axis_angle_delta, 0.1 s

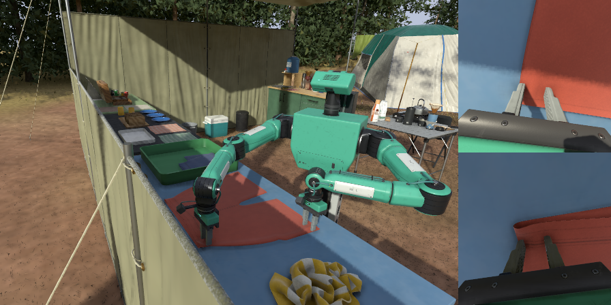R 820 -180 15, 1 1 -100, -41 -91 -1, 33. L 501 96 14, 0 1 -100, -42 -91 -1, 34. Base. Camera 1485 363 670, -78 -53 -34, -57 82 3

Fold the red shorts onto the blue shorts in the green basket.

right position: 0.0 -0.2 -0.4; rotation: 0.98 -0.20 -0.07 0.5; gripper: 2.8
left position: -0.1 -0.1 -0.3; rotation: 0.85 -0.53 -0.01 0.4; gripper: 2.9
base: 0.0 0.0 0.0
